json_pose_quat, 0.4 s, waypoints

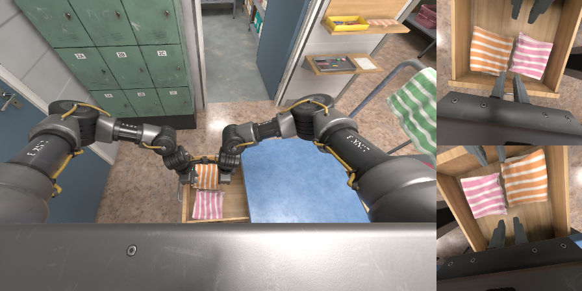R 393 -14 900, 0 12 -99, 100 0 0, 18. L 394 105 900, 0 -22 -98, -100 1 0, 18. Base. Head 0 58. Camera 119 0 1625, 53 0 -85, 0 -100 0
{"right": {"position": [0.393, -0.014, 0.900], "rotation": [0.042, -0.707, -0.705, -0.043], "gripper": 0.018}, "left": {"position": [0.394, 0.105, 0.900], "rotation": [0.079, 0.701, -0.705, 0.078], "gripper": 0.018}, "base": [0.000, 0.000, 0.000], "head": [-0.001, 1.013]}

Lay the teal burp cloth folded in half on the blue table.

{"right": {"position": [0.391, -0.040, 0.952], "rotation": [0.039, -0.703, -0.709, -0.039]}, "left": {"position": [0.391, 0.119, 0.953], "rotation": [0.062, 0.706, -0.703, 0.063]}, "head": [0.000, 1.013]}
